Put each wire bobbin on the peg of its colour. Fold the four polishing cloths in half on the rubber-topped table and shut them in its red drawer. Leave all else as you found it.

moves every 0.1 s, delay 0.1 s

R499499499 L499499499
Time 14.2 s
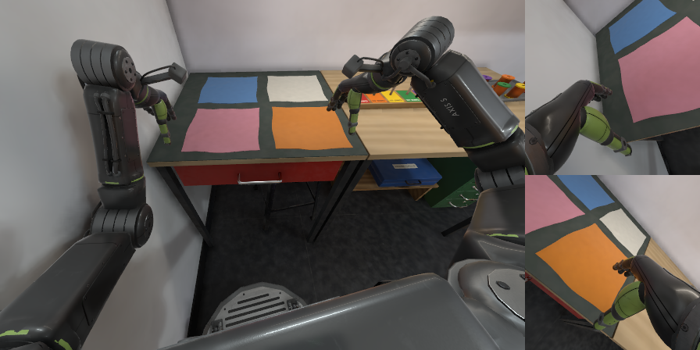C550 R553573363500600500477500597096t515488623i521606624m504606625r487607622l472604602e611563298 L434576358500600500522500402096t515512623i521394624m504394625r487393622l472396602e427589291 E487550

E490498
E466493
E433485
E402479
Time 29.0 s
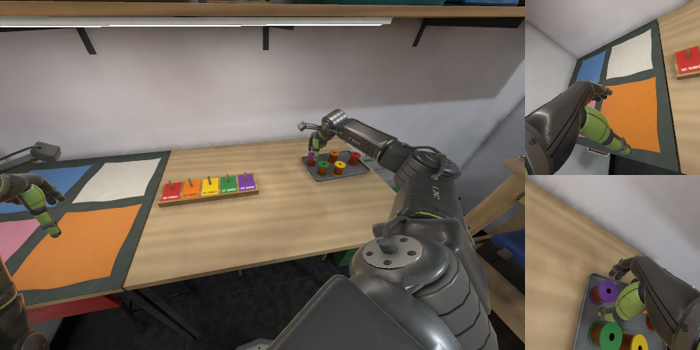C540 R555613421500600500503500600064t515508624i524586625m506587625r490540566l479539560e588564327 L384580315500600500563500422096t515512623i521394624m504394625r487393622l472396602e408592251 E461540

R500506498
R501502499
R500499499
hold
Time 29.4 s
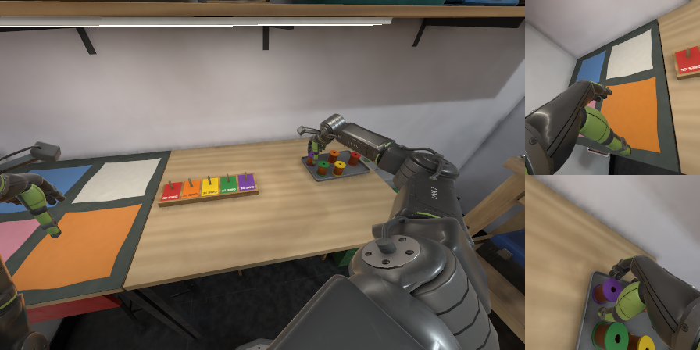C540 R555617421500600500503500600064t515508624i524586625m506587625r490540566l479539560e588565327 L384580315500600500563500422096t515512623i521394624m504394625r487393622l472396602e408592251 E461540

hold
Rt500506500i500495500m500495500
Rt500513500i500488500m500488500
Ri500488500m500488500
Rt500511500i500488500m500488500
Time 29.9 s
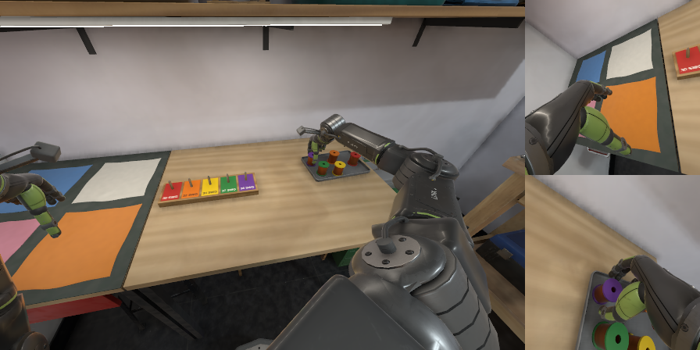C540 R555617421500600500503500600054t515513624i524581626m506582625r490540566l479539560e588565327 L384580315500600500563500422096t515512623i521394624m504394625r487393622l472396602e408592251 E461540

Rt500509500i500495500m500490500
Rt500504500i500495500m500495500
Rt500499500i500498500m500499500
Rt501506499i500495499m500497499l500500499
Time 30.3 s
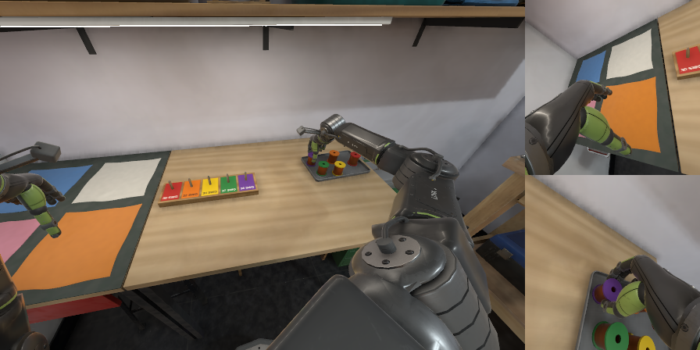C540 R555617421500600500503500600034t515521625i524571626m506570626r490540566l479539560e588565327 L384580315500600500563500422096t515512623i521394624m504394625r487393622l472396602e408592251 E461540

Rt501515496i499492498m500493497r500500497l500500497
Rt502518495i499491498m500492497l501500497
Rt501514497i499493499m500494498
Rt501515497i499491498m500493498r500500497l501501498
Rl501500498
Rr500500497l500500498
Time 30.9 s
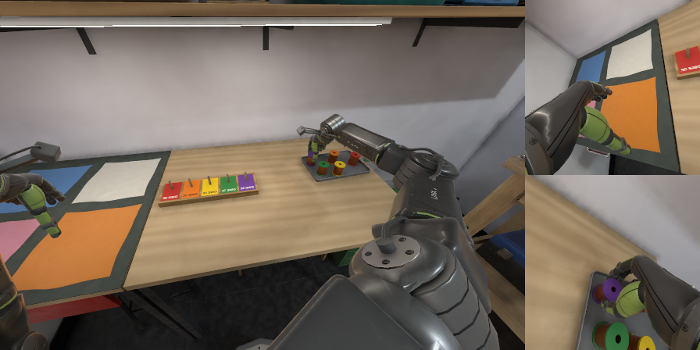C540 R555617421500600500503500600031t515523624i524570626m506569625r490540562l479539556e588565327 L384580315500600500563500422096t515512623i521394624m504394625r487393622l472396602e408592251 E461540

Rr500500497l500500498
hold
R500496498i499492498r499501497l500501498
R500494498
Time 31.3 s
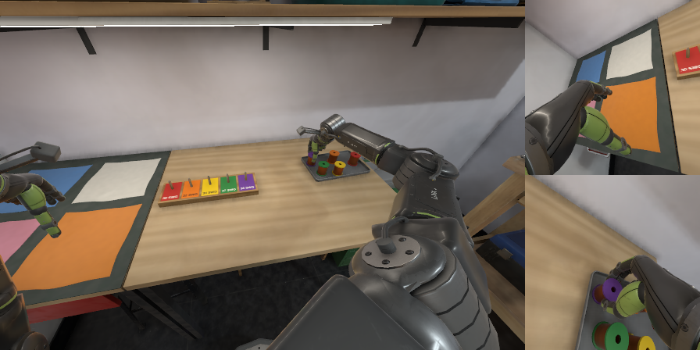C540 R555617421500600500503500600031t515523624i524569625m506569625r491540559l479540554e588565327 L384580315500600500563500422096t515512623i521394624m504394625r487393622l472396602e408592251 E461540

R500487499
R500480499r500501499l500501499
R500475498t502517496i499491498m500492498
R499474498t502519495i498490497m500491497r500501499l500501499
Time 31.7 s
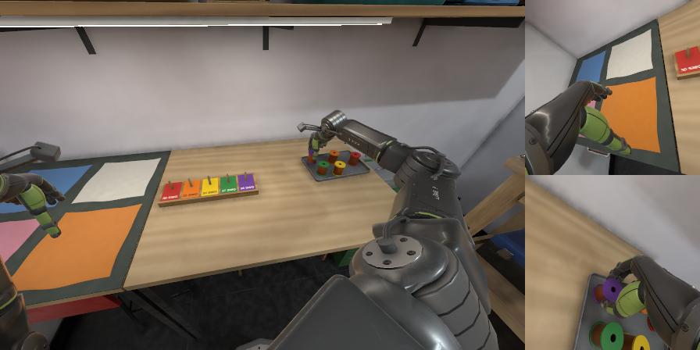C540 R555612421500600500503500600031t515523624i524569625m506569625r490541557l478541552e588564327 L384580315500600500563500422096t515512623i521394624m504394625r487393622l472396602e408592251 E461540

R498475497t502522494i498489497m500490497r500501499
R495476496
R491477494r500501499
R485480492
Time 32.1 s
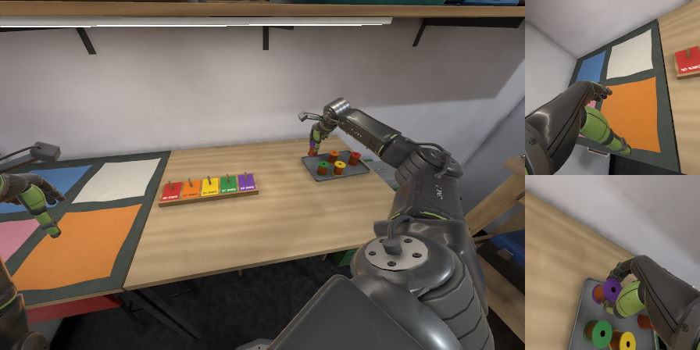C540 R554602420500600501503499600031t515523624i524569625m506569625r490542556l478542551e588563327 L384580315500600500563500422096t515512623i521394624m504394625r487393622l472396602e408592251 E461540

R480483490
R476486488500499499500
R472489486500497499500
R469493484500495500500
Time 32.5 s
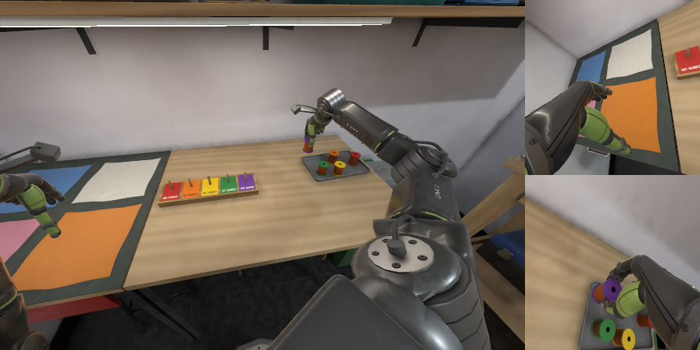C540 R545595417500600501503499600031t515523624i524569625m506569625r490543556l478542551e586563329 L384580315500600500563500422096t515512623i521394624m504394625r487393622l472396602e408592251 E461540

R466496482500494501500
R464498481500494500500 L500499498
R464498481500494500500
R464498481500493500500
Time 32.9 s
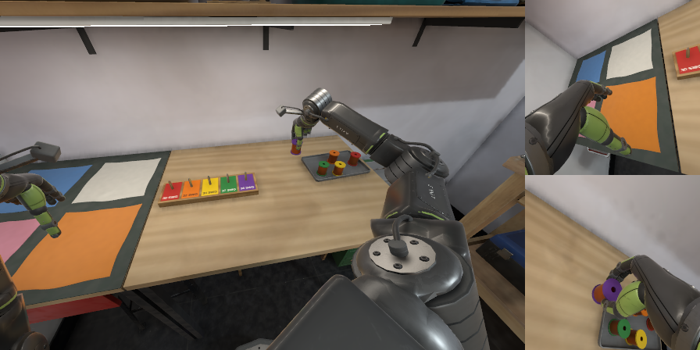C540 R531594410500600501495499600031t515523624i524569625m506569625r490543556l478542551e584564331 L384580315500600500563500422096t515512623i521394624m504394625r487393622l472396602e408592251 E461540

R465498481499493500500
R464498481499494500500
R464498482500494500500
R464498481500493500500
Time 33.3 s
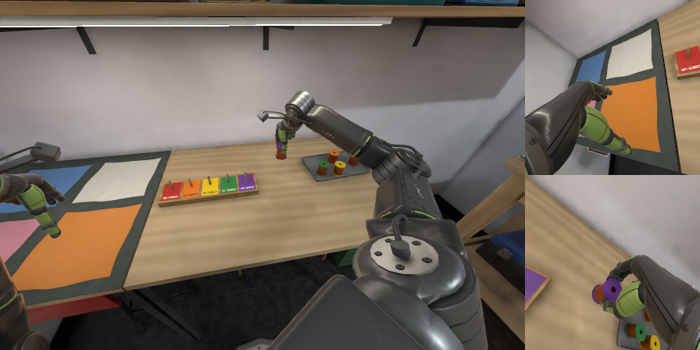C540 R515594402500600500485500599031t515523624i524569625m506569625r490543556l478542551e578567334 L384580314500600500563500422096t515512623i521394624m504394625r487393622l472396602e408592251 E461540

R464498481500493500500
R464498482500494500500
R466499482500494501500
R469499483500495501500
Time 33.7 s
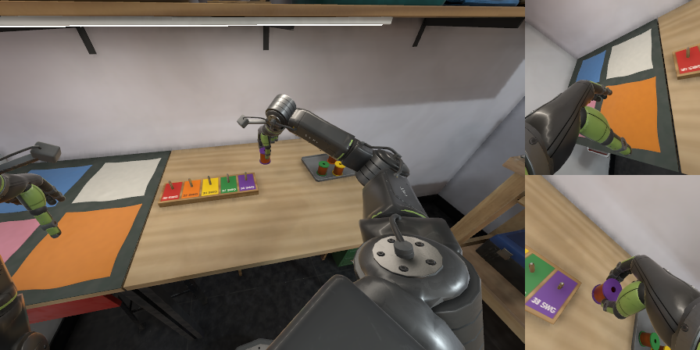C540 R499594394501600500475500597031t515523624i524569625m506569625r490543556l478542551e570570337 L385580314500600500563500422096t515512623i521394624m504394625r487393622l472396602e408592251 E461540

R475501487500496500500
R481502491
R486503493
R489503495
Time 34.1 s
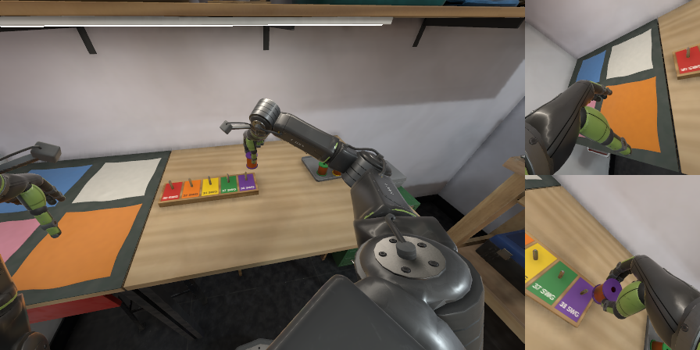C540 R488595389500600500469500595031t515523624i524569625m506569625r490543556l478542551e563573340 L385580315500600500563500422096t515512623i521394624m504394625r487393622l472396602e408592251 E461540

R490503495
R491503496
R494502496
R497500497
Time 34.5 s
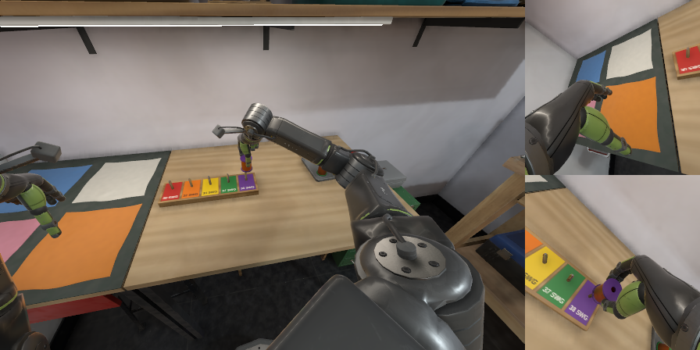C540 R483598387500600500469500595031t515523624i524569625m506569625r490543556l478542551e560574340 L385580315500600500563500422096t515512623i521394624m504394625r487393622l472396602e408592251 E461540

R499499498
hold
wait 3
R500499499
R500501499
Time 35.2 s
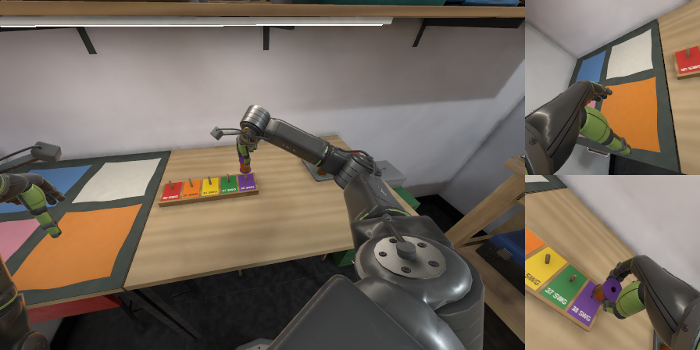C540 R482598387500600500469500595031t515523624i524569625m506569625r490543556l478542551e559575340 L385580315500600500563500422096t515512623i521394624m504394625r487393622l472396602e408592251 E461540

R500502499
R500503499
R500504498
R500504498
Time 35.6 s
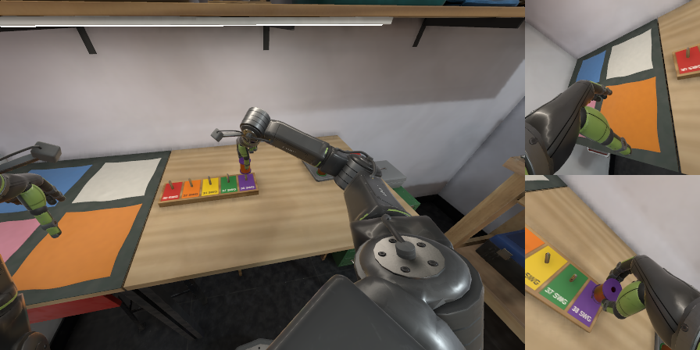C540 R482600387500600500469500595031t515523624i524569625m506569625r490543556l478542551e559575340 L385580315500600500563500422096t515512623i521394624m504394625r487393622l472396602e408592251 E461540

R500504499
R500504499
R500504499
R500505499
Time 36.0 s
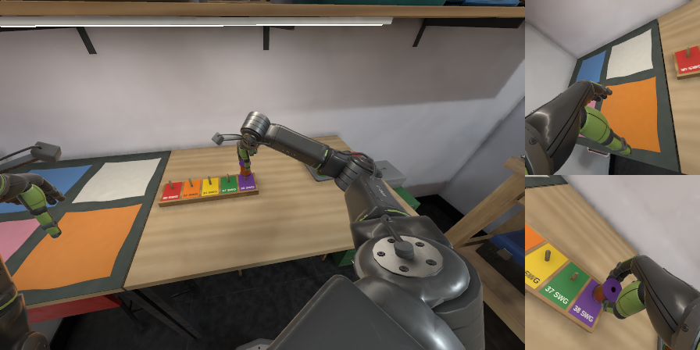C540 R482603387500600500469500595031t515523624i524569625m506569625r490543556l478542551e560576340 L385580315500600500563500422096t515512623i521394624m504394625r487393622l472396602e408592251 E461540

R500506498
R500506498
R500506499
R500506499
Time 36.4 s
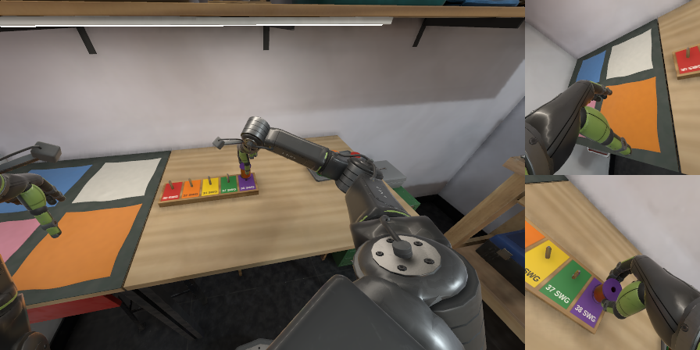C540 R482606387500600500469500595031t515523624i524569625m506569625r490543556l478542551e561577339 L385580315500600500563500422096t515512623i521394624m504394625r487393622l472396602e408592251 E461540

R499506498
R499506498
R500505499e499506498
R500502499
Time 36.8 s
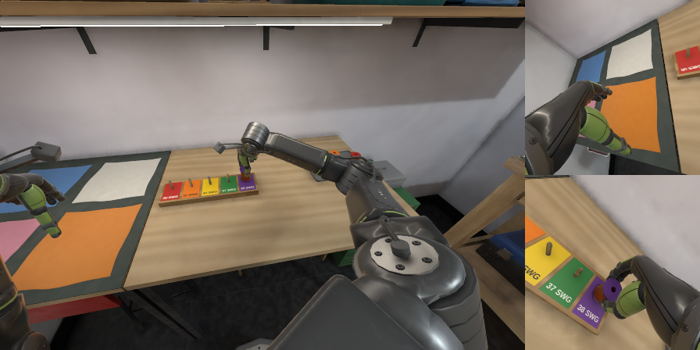C540 R482610387500600500469500595031t515523624i524569625m506569625r490543556l478542551e561578339 L385580315500600500563500422096t515512623i521394624m504394625r487393622l472396602e408592251 E461540

R500500499
hold
R500498498
hold
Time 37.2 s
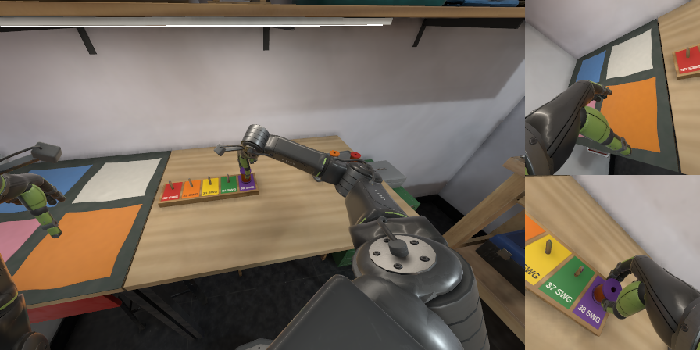C540 R482612387500600500469500595031t515523624i524569625m506569625r490543556l478542551e561580338 L385580315500600500563500422096t515512623i521394624m504394625r487393622l472396602e408593251 E461540

hold
R500498499t501516496i499492498m500492497
Rt500506499i500497499m500497499
Rt500499500i500501500m500501500
Rt500497500i500503500m500503500
Rt500495500i500505500m500505500
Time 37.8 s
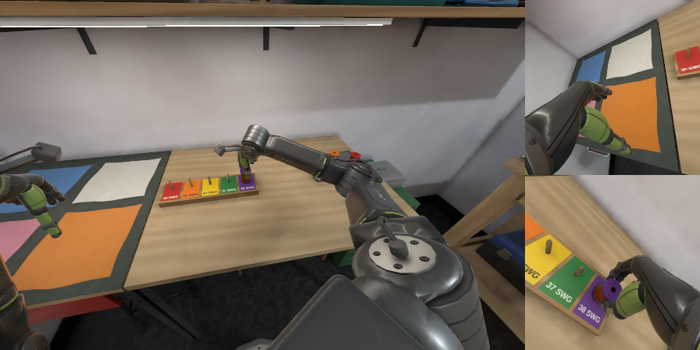C540 R482612387500600500469500595034t515521624i524570625m506570625r490543556l478542551e561580338 L385580315500600500563500422096t515512623i521394624m504394625r487393622l472396602e408592251 E461540

Rt500485500i500516500m500517500r500500503l501498502
Rt500487500i500513500m500514500r500499503l500499503
Rt500492500r500498507l501498506
Rr500499504l500499505
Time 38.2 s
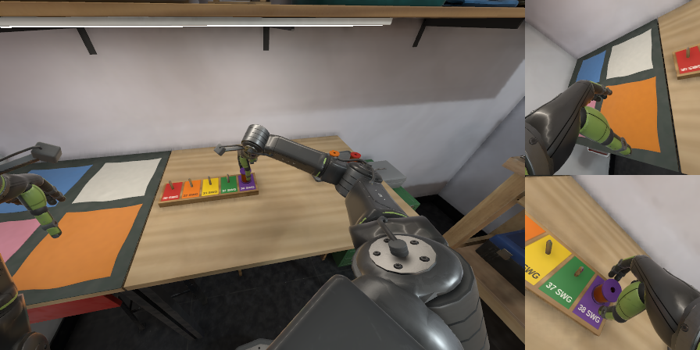C540 R482611387500600500469500595061t515508625i524584625m506585625r490542558l478540553e561580338 L385580315500600500563500422096t515512623i521394624m504394625r487393622l472396602e408593251 E461540

Rl500499502
Rr500500502l500500502
hold
Rr500500502
Rr500500502l500500502
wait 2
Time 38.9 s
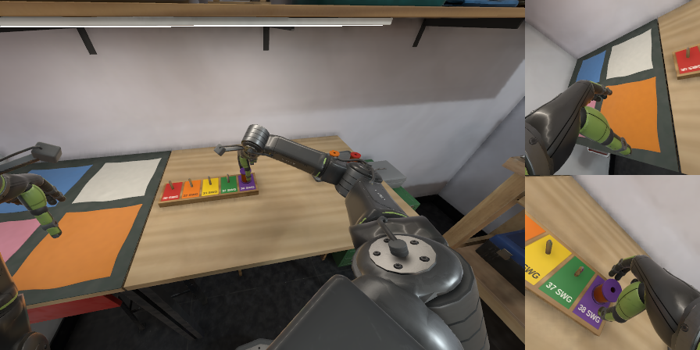C540 R482611387500600500469500595062t515508624i524585625m506586625r490541564l478539559e561580338 L385580315500600500563500422096t515512623i521394624m504394625r487393622l472396602e408592251 E461540

R500497498r500499501l501500500
R500494498
R500488499
R500483499
R502481499
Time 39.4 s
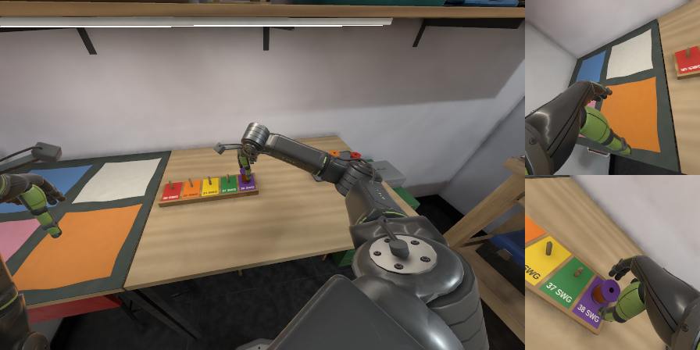C540 R482609387500600500469500595062t515508624i524585625m506586625r490540566l479539559e561579339 L385580315500600500563500422096t515512623i521394624m504394625r487393622l472396602e408592251 E461540

R505481500
R510483501
R515486502
R520489503
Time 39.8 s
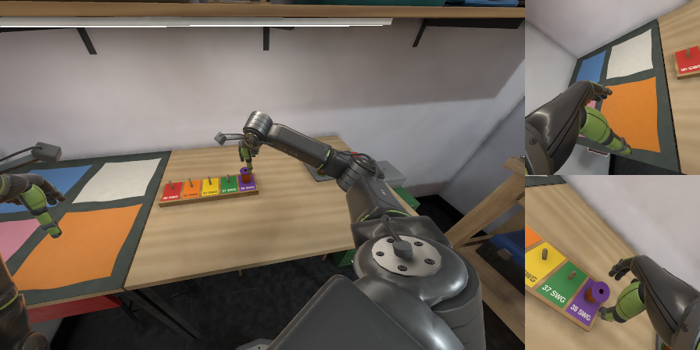C540 R485602388500600500469500595062t515508624i524585625m506586625r490540566l479539559e562576339 L385580315500600500563500422096t515512623i521394624m504394625r487393622l472396602e408593251 E461540

R525491505500501500500
R530494505500503500500
R535497506500505500500
R538498507500507500500
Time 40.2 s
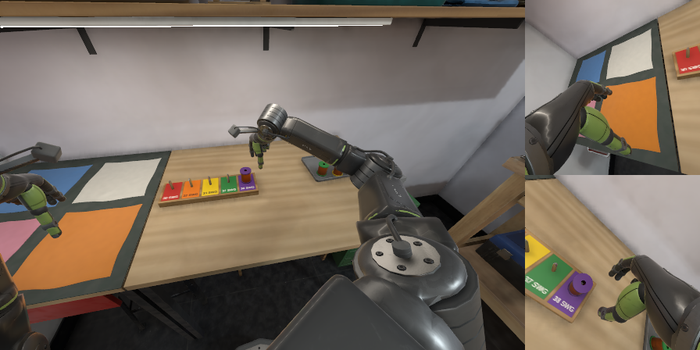C540 R495598390500600500471500596062t515508624i524585625m506586625r490540566l479539559e570572337 L385580315500600500563500422096t515512623i521394624m504394625r487393622l472396602e408592251 E461540

R539499507500508500500
R539499507501507500500
R539499507500507500500
R540500507500507500500
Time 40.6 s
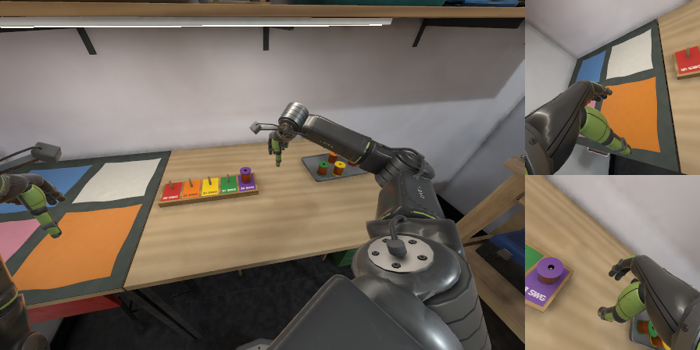C540 R510598394500600500481500598062t515508624i524585625m506586625r490540566l479539559e582567331 L385580315500600500563500422096t515512623i521394624m504394625r487393622l472396602e408592251 E461540

R540500507500507500500
R540499507500508500500
R539499507500508500500
R539499507500507499500
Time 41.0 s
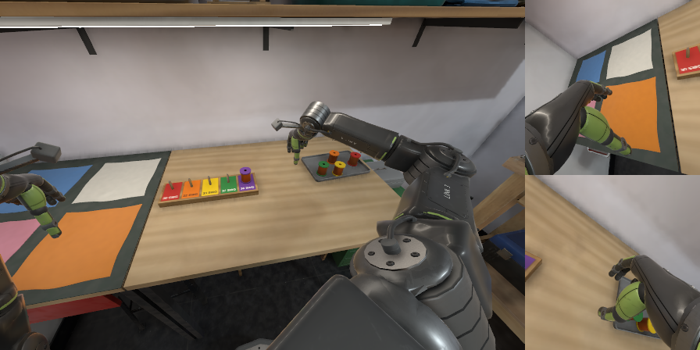C540 R530599398500600500493500600062t515508624i524585625m506586625r490540566l479539559e592559325 L384580315500600500563500422096t515512623i521394624m504394625r487393622l472396602e408593251 E461540

R540500507500507499500
R538501506501507500500
R536502505501506500500
R530506504500504500500
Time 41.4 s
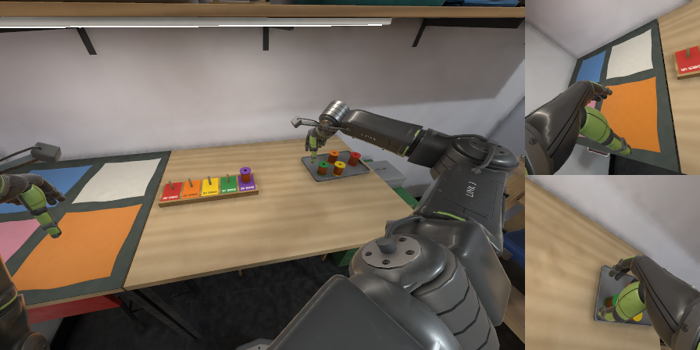C540 R546600401500600500503500600062t515508624i524585625m506586625r490540566l479539559e598551318 L384580315500600500563500422096t515512623i521394624m504394625r487393622l472396602e408593251 E461540

R525511504500502500500
R520513503
R516514502
R510514500
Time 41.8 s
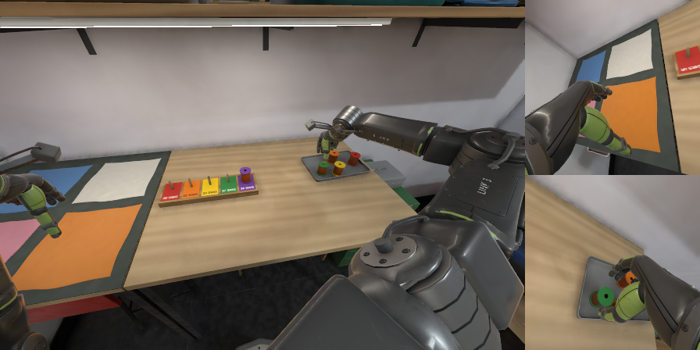C540 R560605404500600500508500600062t515508624i524585625m506586625r490540566l479539559e600546315 L384580315500600500563500422096t515512623i521394624m504394625r487393622l472396602e408593251 E461540

R505513499
R502513499
R500513499
R500512499
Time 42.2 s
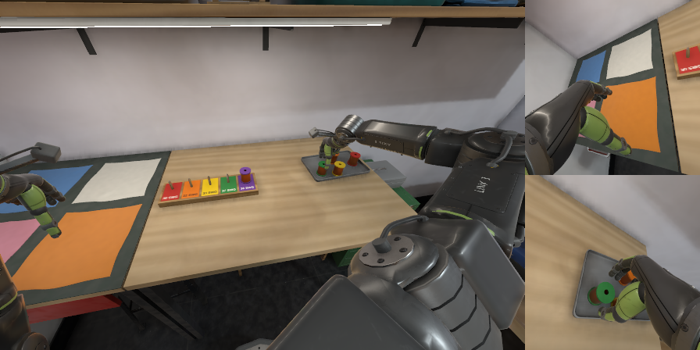C540 R563612404500600500508500600062t515508624i524585625m506586625r490540566l479539559e600546315 L384580315500600500563500422096t515512623i521394624m504394625r487393622l472396602e408593251 E461540

R500510499
R500506499
R500503498
hold
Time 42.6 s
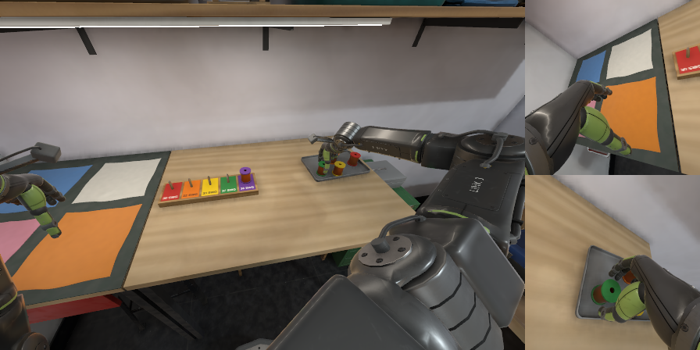C540 R563616404500600500508500600062t515508624i524585625m506586625r490540566l479539559e600548316 L384580315500600500563500422096t515512623i521394624m504394625r487393622l472396602e408592251 E461540

hold
hold
Rt500512500i500488500m500488500
hold
Rt500511500i500488500m500488500
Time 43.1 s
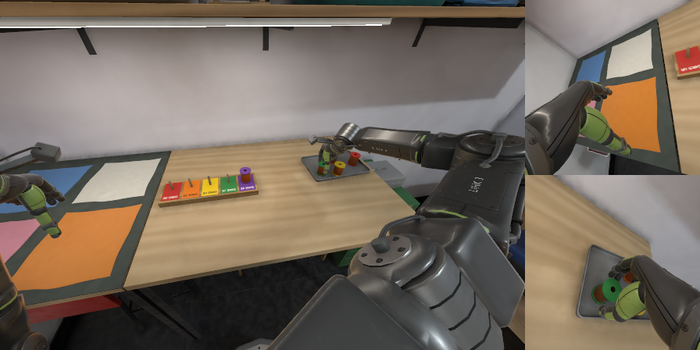C540 R563617404500600500508500600051t515513625i524579625m506580625r490540566l479539559e600548316 L384580315500600500563500422096t515512623i521394624m504394625r487393622l472396602e408593251 E461540

Rt500510500m500493500
Rt500508500i500495500m500495500
Rt500499500i500495500m500495500
Rt501505498i499496499m500497498
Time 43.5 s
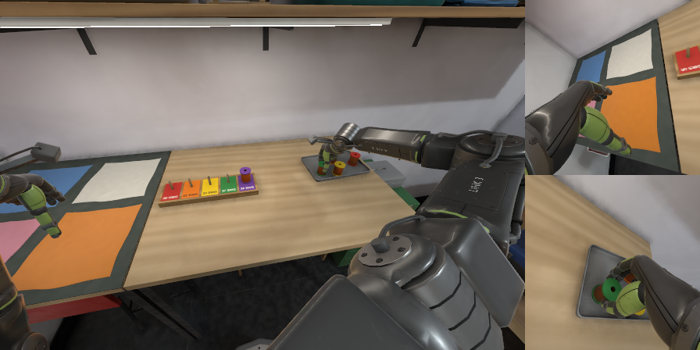C540 R563617404500600500508500600034t515522625i524571626m506571626r490540566l479539559e600548316 L384580315500600500563500422096t515512623i521394624m504394625r487393622l472396602e408593251 E461540

Rt501514496i499493498m500493497r500500497l500500497
Rt502523494i499492498m500492497
R499498499r500500497
Ri499490498m499490498r500500497l501500498
Rm499489497r500500497l501501498
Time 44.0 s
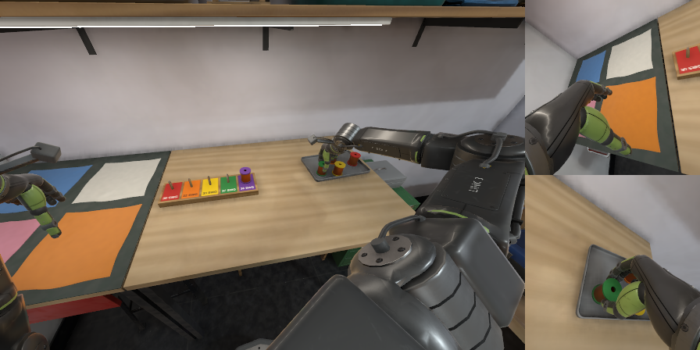C540 R563617404500600500508500600031t515524624i524570625m507570625r490540563l479539557e600548316 L384580315500600500563500422096t515512623i521394624m504394625r487393622l472396602e408593251 E461540

Rl501501498
Rr500500497l500500498
hold
R500497498r500501497l500500498
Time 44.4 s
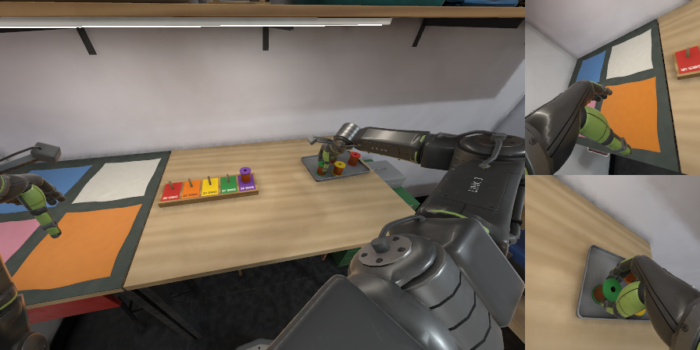C540 R562617404500600500508500600031t515523624i524569625m506569625r491540559l479540554e600548316 L384580315500600500563500422096t515512623i521394624m504394625r487393622l472396602e408593251 E461540

R500495498
R500490499
R500483499r499501499l500501499
R500478498
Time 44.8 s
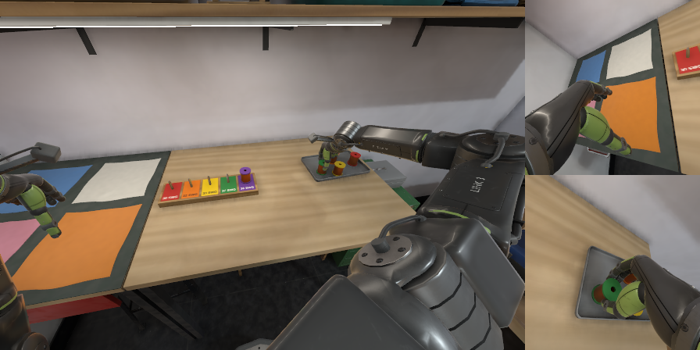C540 R562615404500600500508500600031t515523624i524569625m506569625r491541557l479540552e600547316 L384580315500600500563500422096t515512623i521394624m504394625r487393622l472396602e408593251 E461540

R500474498
R499473498r500502499l500501499
R497475498
R492477496
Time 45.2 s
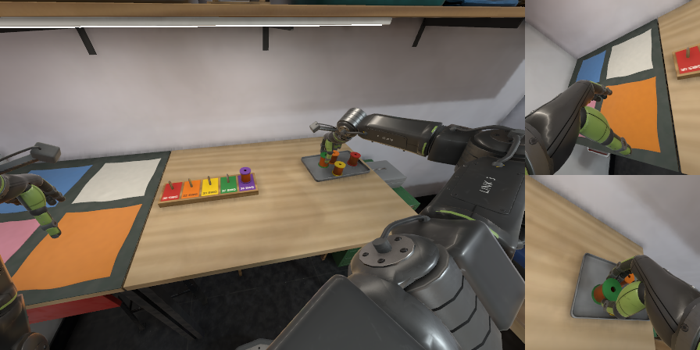C540 R562604404500600501508499600031t515523624i524569625m506569625r490542556l478542551e601545314 L384580315500600500563500422096t515512623i521394624m504394625r487393622l472396602e408593251 E461540

R487478494
R481480493
R477482493
R472486492500498500500
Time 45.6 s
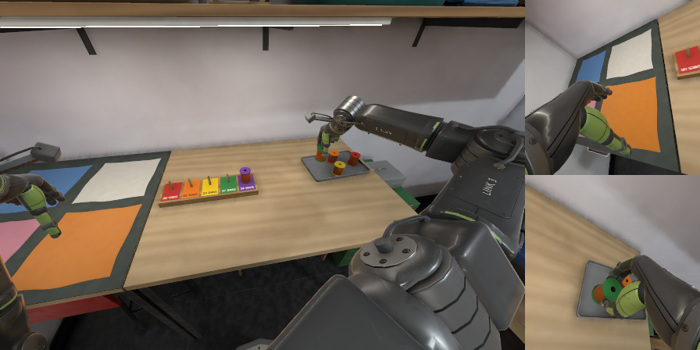C540 R556596402500600500508500600031t515523624i524569625m506569625r490543556l478542551e600546315 L384580315500600500563500422096t515512623i521394624m504394625r487393622l472396602e408593251 E461540

R466491491500495500500
R463495491500494500500
R460497491500494500500
R459498491500493500500
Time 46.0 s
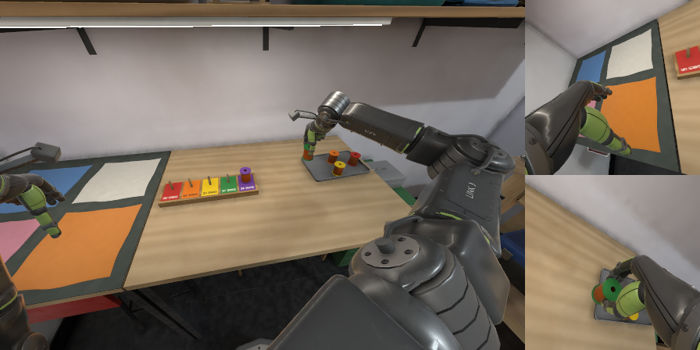C540 R543593399500600500502500600031t515523624i524569625m506569625r490543556l478542551e597553320 L384580315500600500563500422096t515512623i521394624m504394625r487393622l472396602e408592251 E461540

R459499491500493500500
R459499490500493500500
R459498491500492500500
R459498491500492500500
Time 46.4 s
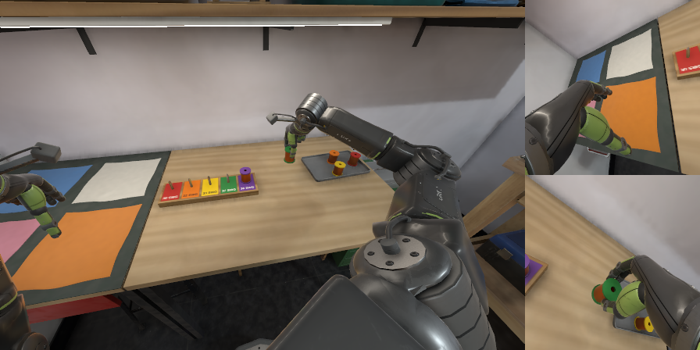C540 R522593395500600500490500600031t515523624i524569625m506569625r490543556l478542551e588563328 L384580315500600500563500422096t515512623i521394624m504394625r487393622l472396602e408592251 E461540

R458498491500493500500
R458498491500493500500
R459498491500493500500
R460499490500493500500
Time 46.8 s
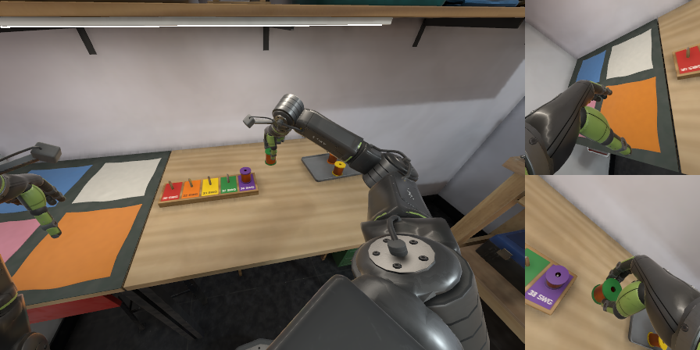C540 R504593392501600500479500598031t515523624i524569625m506569625r490543556l478542551e575571335 L385580315500600500563500422096t515512623i521394624m504394625r487393622l472396602e408593251 E461540

R460499490500493500500
R459498491500493501500
R459498491501493501500t500520494i498489497m500490496
R460498491501493500500
